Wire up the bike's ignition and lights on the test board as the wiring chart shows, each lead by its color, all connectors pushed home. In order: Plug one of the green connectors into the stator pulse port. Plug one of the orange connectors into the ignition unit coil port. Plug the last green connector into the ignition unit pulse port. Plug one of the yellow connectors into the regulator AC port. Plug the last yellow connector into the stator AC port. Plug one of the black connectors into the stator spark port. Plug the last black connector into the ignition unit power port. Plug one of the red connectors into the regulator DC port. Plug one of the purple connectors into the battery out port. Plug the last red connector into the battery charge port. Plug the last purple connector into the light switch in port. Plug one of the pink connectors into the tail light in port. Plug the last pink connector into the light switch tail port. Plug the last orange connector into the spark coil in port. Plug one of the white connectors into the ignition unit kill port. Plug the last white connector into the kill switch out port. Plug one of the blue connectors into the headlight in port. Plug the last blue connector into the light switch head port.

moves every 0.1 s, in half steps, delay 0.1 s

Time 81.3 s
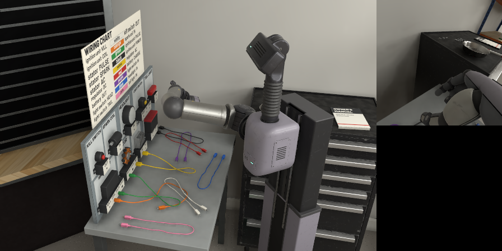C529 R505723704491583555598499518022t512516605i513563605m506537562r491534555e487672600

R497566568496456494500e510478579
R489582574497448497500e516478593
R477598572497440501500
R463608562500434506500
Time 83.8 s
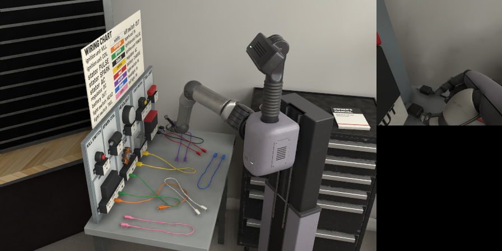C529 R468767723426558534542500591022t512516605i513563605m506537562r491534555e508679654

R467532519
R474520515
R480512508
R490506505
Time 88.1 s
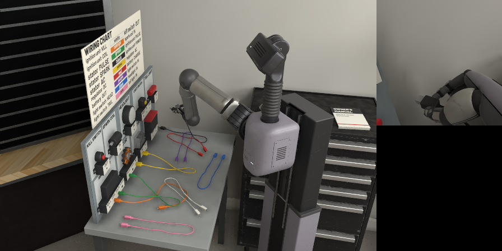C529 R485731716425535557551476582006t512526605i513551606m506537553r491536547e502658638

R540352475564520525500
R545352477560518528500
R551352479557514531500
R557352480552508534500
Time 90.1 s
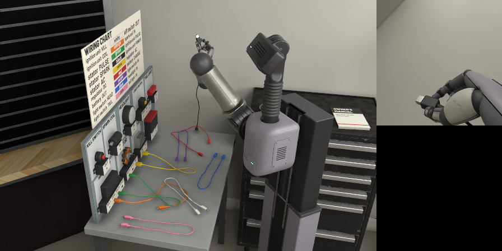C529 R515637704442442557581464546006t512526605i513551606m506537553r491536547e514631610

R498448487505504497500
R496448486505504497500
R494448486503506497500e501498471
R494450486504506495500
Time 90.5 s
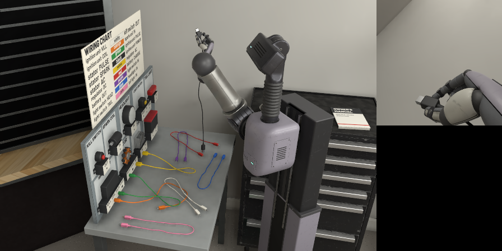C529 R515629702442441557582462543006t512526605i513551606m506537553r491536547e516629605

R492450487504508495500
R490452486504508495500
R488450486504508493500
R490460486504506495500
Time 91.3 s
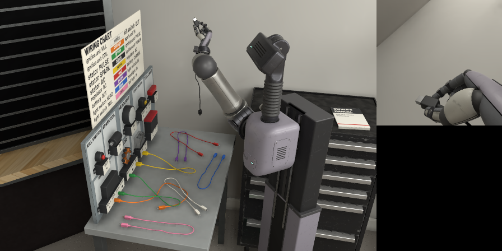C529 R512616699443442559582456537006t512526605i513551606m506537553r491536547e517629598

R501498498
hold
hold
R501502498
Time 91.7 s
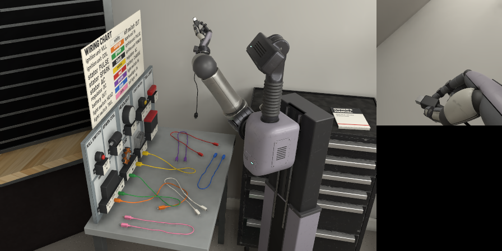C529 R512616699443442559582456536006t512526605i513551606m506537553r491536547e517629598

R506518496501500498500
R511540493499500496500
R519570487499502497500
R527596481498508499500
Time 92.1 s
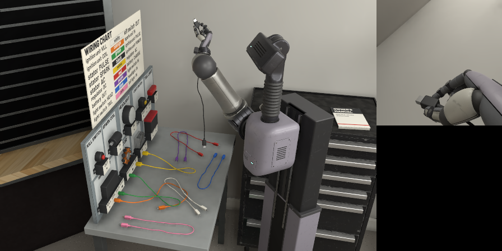C529 R513619699443443559582456536006t512526605i513551606m506537553r491536547e516629598

R534620471497520503500e462528528
R538636460498532508500e453536529
R531640443499542510500
R518638426499546508500
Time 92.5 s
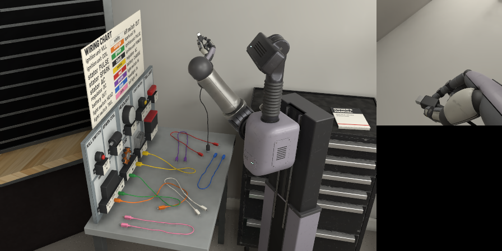C529 R518636696448443564585457530006t512526605i513551606m506537553r491536547e511632602

R489630410494542504500
R464620398490534499500e461542464
R436606391485522495500e468542435
R418594390480508489500e481534422
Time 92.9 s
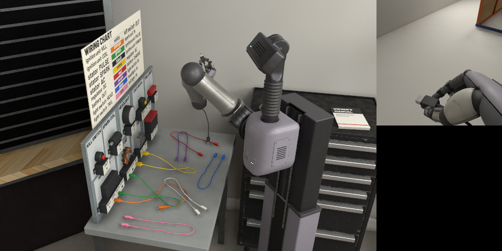C529 R518657684466443575591461511006t512526605i513551606m506537553r491536547e505639602

R405586392475496486500
R397580395471488484500
R394574399468482483500
R393572401466478483500
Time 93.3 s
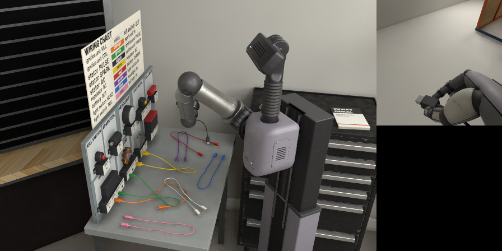C529 R504672667464455582589456515006t512526605i513551606m506537553r491536546e503643590

R395574401462472480500
R397576404461470479500
R404580406459466478500
R409582410458464480500
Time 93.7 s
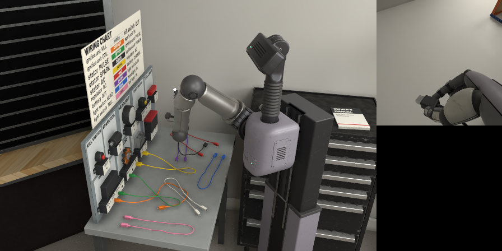C529 R487685652450476583581452535006t512526605i513551606m506537553r491536546e506643582

R419588411456462480500
R428594416454460479500
R444604421450460478500
R458612428449460477500
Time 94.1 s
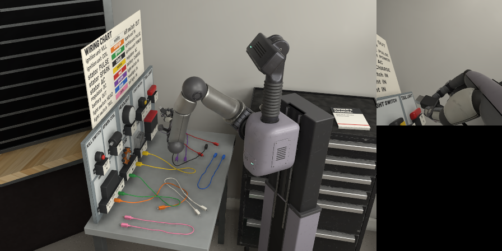C529 R473700638433501574566455560006t512526605i513551606m506537553r491536546e507643579

R473620435449460477500
R483626442449460477500
R489634450448462479500
R489638461449466477500
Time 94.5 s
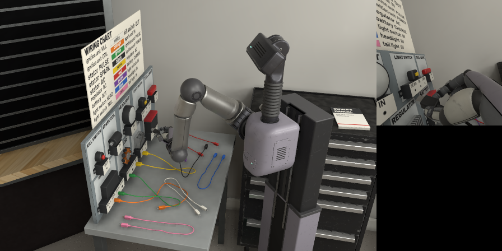C529 R467719626421528554545468583006t512526605i513551606m506537553r491536546e505645580

R482644471452470478500
R470644482456472480500
R451634495464478482500
R437618505471482486500
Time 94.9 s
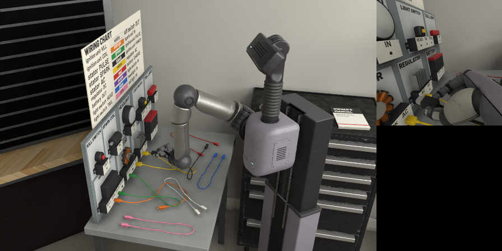C529 R464743620418549529527488596006t512526605i513551606m506537553r491536546e498654583

R431592511
R432568514489492494500
R443544513
R459526510
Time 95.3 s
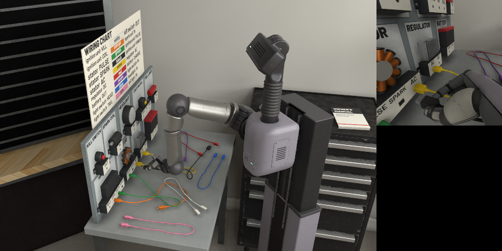C529 R453760621419557516519499598006t512526605i513551606m506537553r491536546e491665588

R475512507
R489504503
hold
hold
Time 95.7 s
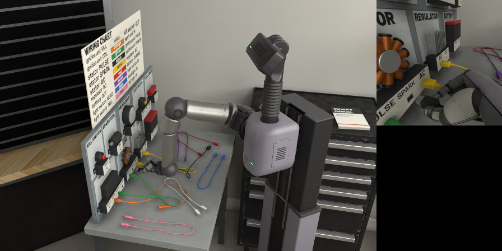C529 R448764622420558515518499598006t512526605i513551606m506537553r491536546e490668589

hold
hold
hold
hold
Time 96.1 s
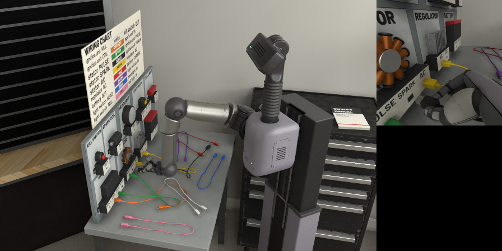C529 R447764622420558515518499598006t512526605i513551606m506537553r491536546e490668589

hold
hold
hold
hold
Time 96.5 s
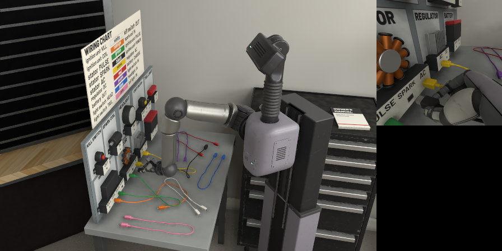C529 R448764622420558515518499598006t512526605i513551606m506537553r491536546e490668589

R494496498500498500500
R488494498499496502500
R485494500
R487496500
R489496501500498500500
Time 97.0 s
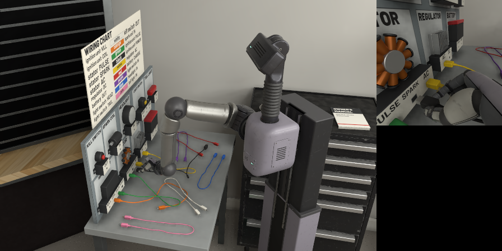C529 R446763622419557513516500599006t512526605i513551606m506537553r491536546e490668590

R491498501
R491498501
R491498501
hold
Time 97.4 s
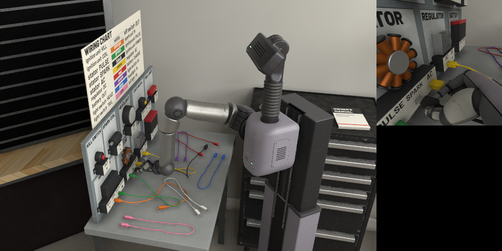C529 R444763623419557513515500599006t512526605i513551606m506537553r491536546e489668590

hold
hold
R496498499493502502500t503526490i504476489
R496500499489504503500t505536481i507466480r500500501
R494500500489506503500t506538479i508464478
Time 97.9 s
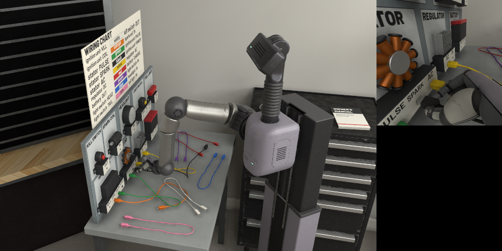C529 R443763623419558513516500599006t512526605i513551606m506537553r491536546e489668591

R490500499493506502500
R486498498496506501500
R484498497497506501500
R484500499499508502500
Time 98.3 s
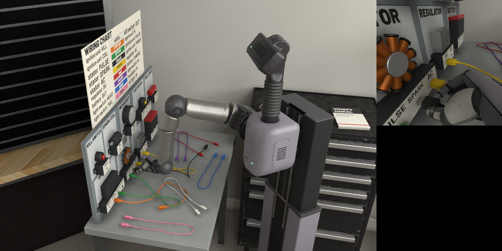C529 R443763623419558512519505598005t510527604i513552606m506537553r491536547e489667592

R485500500500506500500
hold
R486500498500502500500
R488500498
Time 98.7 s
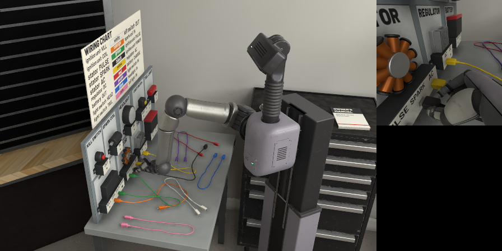C529 R442763623420558515522506597004t509528604i513552606m506537553r491536547e489668593

hold
hold
R484500497500504500500
R482500496500508500500
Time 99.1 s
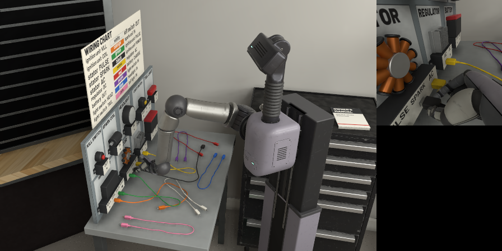C529 R442763623420558516523506597004t509528604i513552606m506537553r491536547e489668593

R478500497500510500500
R475500498502510501500
hold
hold
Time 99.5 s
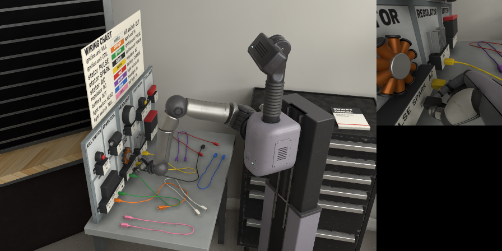C529 R441763623421558520529506596003t507530603i513554606m506537553r491536547e489668593

Rt510534481i508461477r500500499
R479502501
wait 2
R477502499499500502500
hold
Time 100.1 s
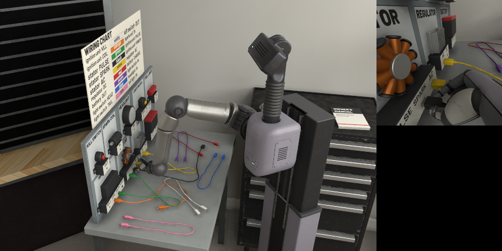C529 R441763623422558521530506595003t506530603i513554606m506537553r491536547e489668593

R475500498499502502500
hold
R475502498502500501500
hold
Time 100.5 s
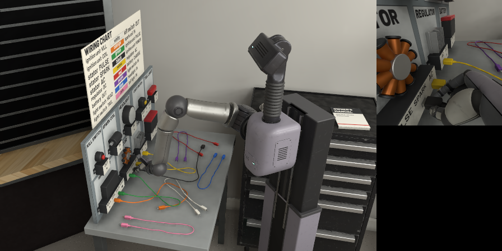C529 R441763623422558522531506595002t506531603i513554606m506537553r491536547e489668593

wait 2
R475502498
hold
R473502498
R473502500
hold
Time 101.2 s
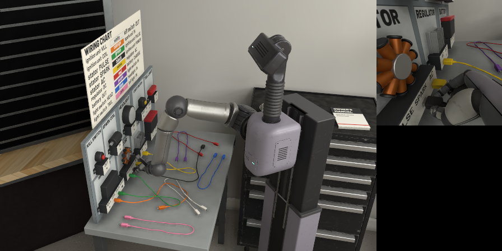C529 R441763622422559523532506595002t506532602i512555606m506537553r491536547e489668593

hold
hold
R473502498
hold
R472502497
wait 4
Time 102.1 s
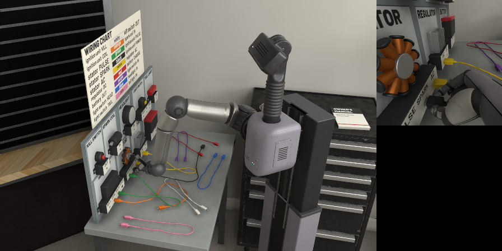C529 R440763622422559523532506595001t505533602i512557606m506537553r491536547e489669593

R472502497
hold
R476500496
hold
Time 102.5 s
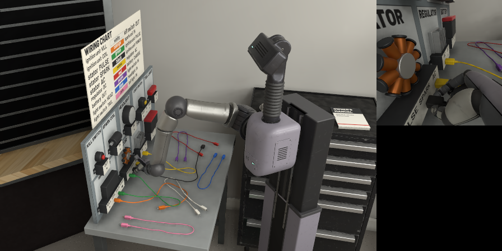C529 R439763622422558523532505595001t505533602i512557606m506537553r491536547e489669593

hold
R476502496
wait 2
R485502500t511529484i508460478
R493502502t510520491i506467485m499500502r500499502
R501502504t508501500i502487496m499500505r501498505
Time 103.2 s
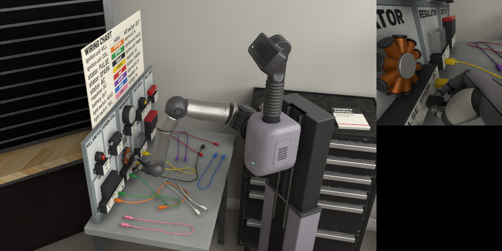C529 R439763622422558523532505594001t505533602i512557606m506537553r491536547e489669593

R506500506t507486502i500503499m500499505r500499506
R516486501t507485502i500506499m500500507r500500506
R533470494t506485501i500507499m500500505r500499506
R558444483t502492501i500505500m500500504
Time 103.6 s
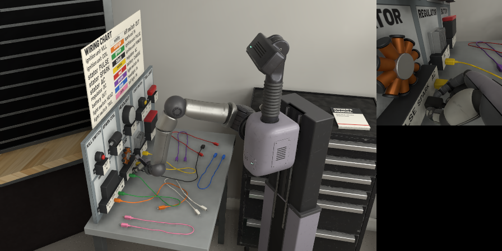C529 R440763623422558522531506595012t512523604i513558605m505536558r491535552e489668593

R574428478t500498500i500501500r500499502
R574428478t499501500
R562438482t499502500r500500499
R540460488
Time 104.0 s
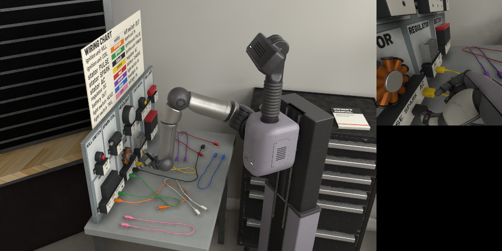C529 R449753620421558522531506595021t514516604i513562605m505536562r492534556e493657592

hold
hold
hold
R503498499
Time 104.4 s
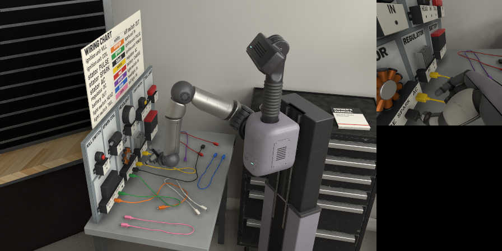C529 R454749619422558522531506595020t513517604i513562605m505536562r492534555e496652592

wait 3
R501498503
R502494513499506502500
R501486536500518506500
R503476564501532511500e497494547
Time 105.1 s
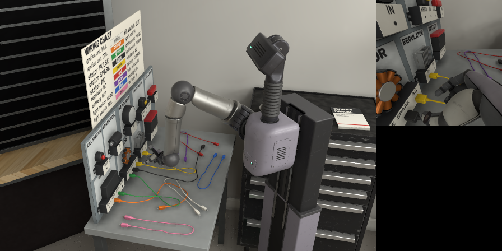C529 R454748620422558523532506594020t513517604i513562605m505536562r492534555e496652592

R509470595502546513500e497492575
R523468625502560513500e499494602
R543472646500574513500e504498623
R569480659499586508500e514506639
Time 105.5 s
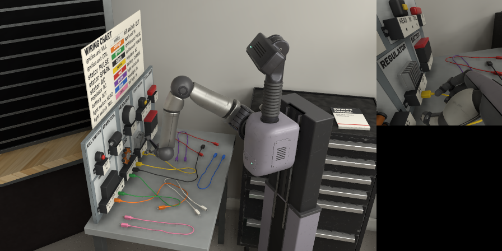C529 R456744636426552543555508583020t513517604i513562605m505536562r492534555e496651602

R596494659497594503500e524516648
R622512649495598496500e533530651
R644530628492598487500e540542649
R655546600487594481500e547556641
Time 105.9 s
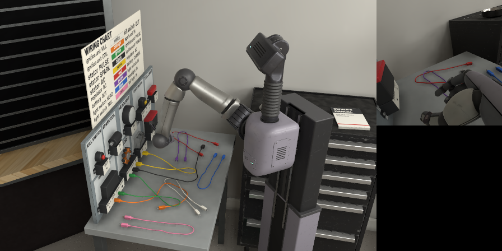C529 R471743662456553573588511546020t513517604i513562605m505536562r492534555e498652624

R658556570483588476500e551564628
R651560540479580472500e552570611
R637558517479570472500e548570591
R615552501479558472500e544566573
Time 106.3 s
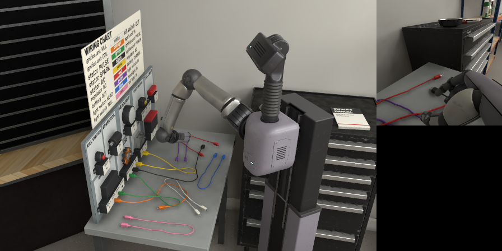C529 R497752675501563578600500499020t513517604i513562605m505536562r492534555e506661646

R591542491482546477500e533556553
R564530489487532483500e528542538
R538518491
R519508493496508494500
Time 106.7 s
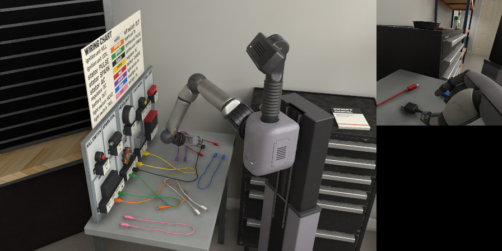C529 R512759674527568569596487476020t513517604i513562605m505536562r492534555e512670656

hold
hold
hold
hold
R505496510
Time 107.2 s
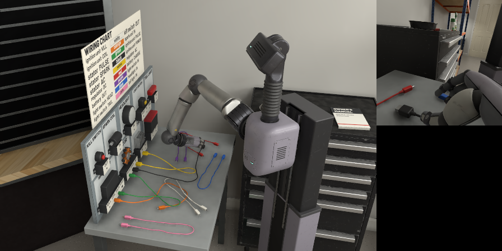C529 R513760673529568567595485474020t513517604i513562605m505536562r492534555e513672657

R512494523
R519494538498500506500
R525500548497500510500
R527516553494500517500
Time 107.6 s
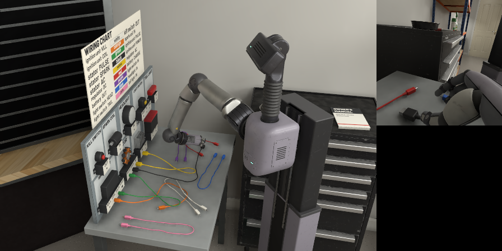C529 R515760677529569567595486474020t513517604i513562605m505536562r492534555e513670657

R526532550493500523500e502480494
R522546543492500525500e499496497
R515552530493500523500e501510504
R509550518
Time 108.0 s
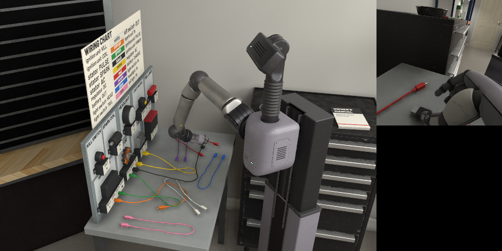C529 R519765685521574564596496474020t513517604i513562605m505536562r492534555e514667656

R504544508497500510500
R504534501
R501524498
hold
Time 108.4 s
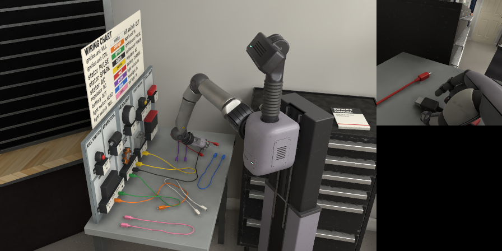C529 R519772687517576562596500474020t513517604i513562605m505536562r492534555e514671658

hold
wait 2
R501500498t500504500i500497500
Ri500496500
Rt500504500
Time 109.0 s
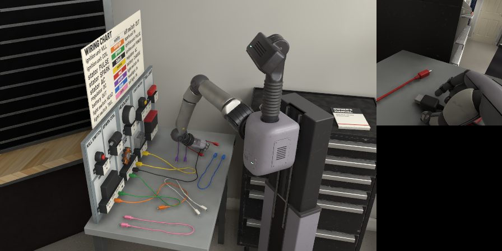C529 R519773687517577562597500474019t513518604i513561605m505536562r492534555e515673659

Rt500504500i500496500
Rt500504500i500496500
R501500498t500504500i500496500
Rt499504500i500496500
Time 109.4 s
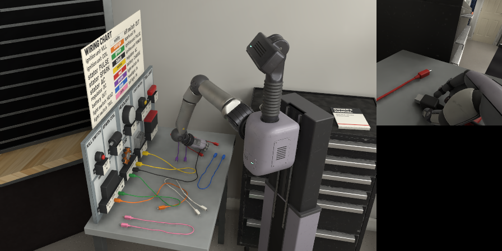C529 R519774687516577562597500474011t513523604i513557605m505536562r492534555e515673659

Rt499504500i500496500
Rt499500500i500498500
Rt501506498i501494498m500500499
Rt501514495i502487495m500500497r500500498
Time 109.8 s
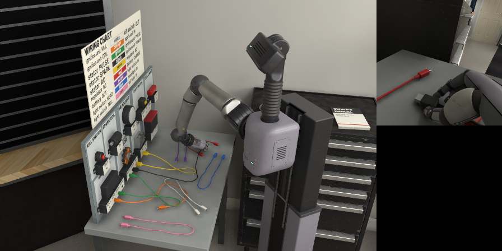C529 R519774687517577562597500474008t513525605i513554606m506536562r492534555e515673659

Rt502520493i503482493
Rm500500497r500500497
Rm500500497
Rr500500498
Rm500500497r500500498
